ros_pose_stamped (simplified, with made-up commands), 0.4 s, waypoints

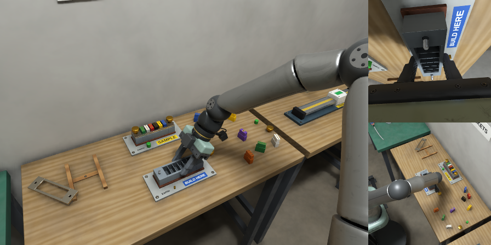R 515 53 44, 0 56 -83, -100 0 0, 47. Camera 83 303 632, 66 -40 -64, -49 -87 3
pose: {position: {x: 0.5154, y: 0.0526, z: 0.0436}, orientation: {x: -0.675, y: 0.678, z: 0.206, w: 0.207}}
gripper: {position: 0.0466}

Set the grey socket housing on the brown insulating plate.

pose: {position: {x: 0.5149, y: 0.0521, z: 0.0418}, orientation: {x: -0.675, y: 0.678, z: 0.206, w: 0.207}}
gripper: {position: 0.0365}
